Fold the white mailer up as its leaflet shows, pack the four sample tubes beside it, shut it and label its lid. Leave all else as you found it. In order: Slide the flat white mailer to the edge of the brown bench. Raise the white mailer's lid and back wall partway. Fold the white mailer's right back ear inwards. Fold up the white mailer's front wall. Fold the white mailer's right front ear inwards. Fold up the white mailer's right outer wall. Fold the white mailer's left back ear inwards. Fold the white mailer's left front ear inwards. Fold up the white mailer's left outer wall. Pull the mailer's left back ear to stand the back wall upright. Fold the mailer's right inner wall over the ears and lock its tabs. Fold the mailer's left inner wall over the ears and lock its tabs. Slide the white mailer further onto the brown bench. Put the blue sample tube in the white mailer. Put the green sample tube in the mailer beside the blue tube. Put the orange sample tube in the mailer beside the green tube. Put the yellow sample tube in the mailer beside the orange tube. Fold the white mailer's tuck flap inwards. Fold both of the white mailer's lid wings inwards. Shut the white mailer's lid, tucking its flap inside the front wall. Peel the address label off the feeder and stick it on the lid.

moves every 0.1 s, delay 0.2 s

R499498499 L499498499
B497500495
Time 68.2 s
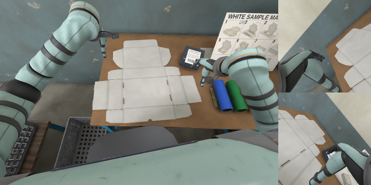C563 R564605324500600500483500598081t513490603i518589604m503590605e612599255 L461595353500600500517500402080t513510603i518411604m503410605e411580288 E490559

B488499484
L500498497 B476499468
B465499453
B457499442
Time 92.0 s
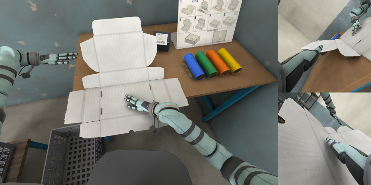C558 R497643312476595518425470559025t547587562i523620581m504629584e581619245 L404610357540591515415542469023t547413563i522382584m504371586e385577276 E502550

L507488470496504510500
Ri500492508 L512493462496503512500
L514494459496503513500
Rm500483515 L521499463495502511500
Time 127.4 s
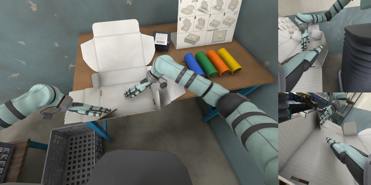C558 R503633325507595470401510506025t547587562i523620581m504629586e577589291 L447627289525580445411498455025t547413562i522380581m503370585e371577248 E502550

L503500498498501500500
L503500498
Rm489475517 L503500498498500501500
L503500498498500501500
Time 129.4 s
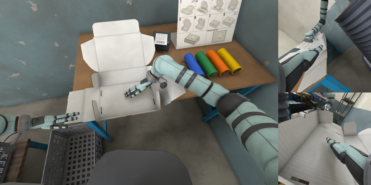C558 R503633325507595470401510506025t547587562i523620581m503629586e577589291 L414631287529595512412531464025t547413562i522380582m503370584e373578207 E502550

Rm489474519
hold
hold
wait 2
L501499501
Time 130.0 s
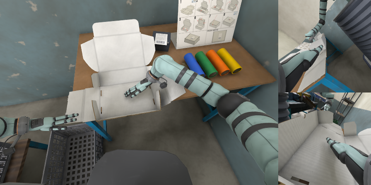C558 R503633325507595470401510506025t547587562i523620581m503629586e577589291 L414631286529595512412531464025t547413562i522380582m503370584e373578207 E502550

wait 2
L503509491502499497500
L505519482503497493500
L505523478503496492500
L505523479504497492500
L505525487504499491500
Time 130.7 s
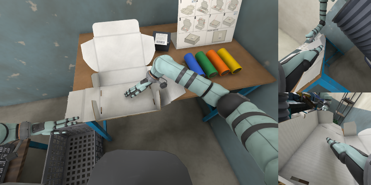C558 R503633325507595470401510506025t547587562i523620581m504629586e577589291 L415637281535592516416538463025t547413562i522380582m503370584e380584199 E502550

L504526495504500491500
L504527499504500492500
L503526503503500492500
L500515521502500494500
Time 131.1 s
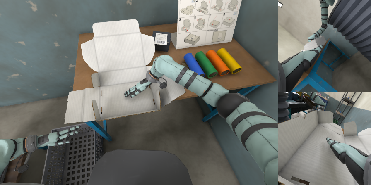C558 R503633325508595470401510506025t547587562i523620581m504629585e577589291 L417648276547585522423552464025t547413562i522380582m503370584e388594197 E502550

L498502538
L501486530
L507474513
L513467504498501505500m500501501
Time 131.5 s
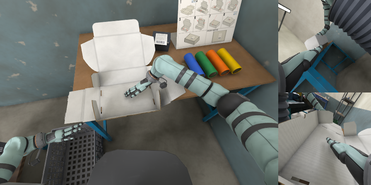C558 R503633325507595470401510506025t547587562i523620581m504629586e577589291 L418651287553581525427559466025t547413562i522380582m503370584e388600207 E502550

L518465504496502509500
L522466506495503512500
L523467508494504514500m501497496
Rm489474518 L526471508494505515500m501497496
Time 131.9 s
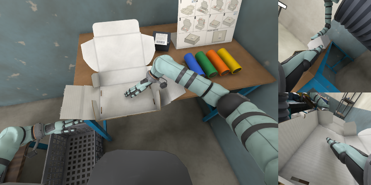C558 R503633325507595470401510506025t547587562i523620581m504629586e577589291 L423639289545587520420549465023t547413562i522380582m503374589e381591207 E502550

L527477507495505514500m501498497
L519486505497503509500m501497496
L510493503498501504500m502496495
L507497502499500502500m502494494
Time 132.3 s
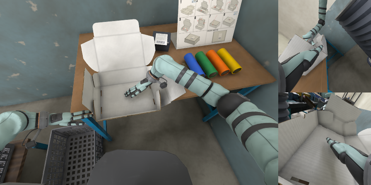C558 R503633325507595470401510506025t547587562i523620581m504629586e577589291 L433629292526596510410528467023t547413562i522380582m503375589e372580218 E502550

L506498502m501494493
Rm489475518 L506498502499500501500m501494493
L503499502
L489504499502499495500m501496495
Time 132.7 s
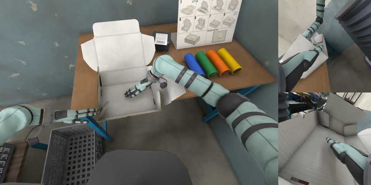C558 R504633325507595470401510506025t547587562i523620581m504628586e578589291 L435628292523597509409525467023t547413562i522380582m504374588e371579220 E502550

L473511496504497489500
Rm488475518 L462521498504497489500m500497497
L458525504503499493500m500499500
L462510511501500498500m499500500
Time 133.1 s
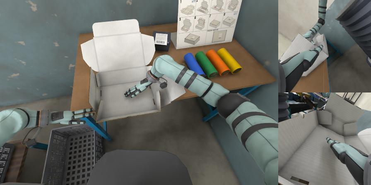C558 R503633325507595470401510506025t547587562i523620581m504629586e577589291 L428631292532594512413534465025t547413562i522380582m505370583e375584212 E502550

L467492515499499502500m499503503
L469485516499499504500m499502503
L470483516499500504500
L471482516498500504500m500501501
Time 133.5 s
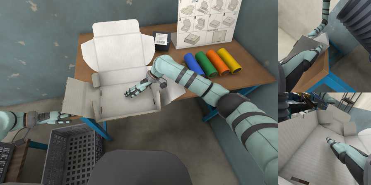C558 R503633325507595470401510506025t547587562i523620581m504629586e577589291 L412633296534593514414537465025t547413562i522380582m504370584e373582216 E502550

L473482517498500505500
L481479520498500505500
L489475524498500505500
L493473526498500506500
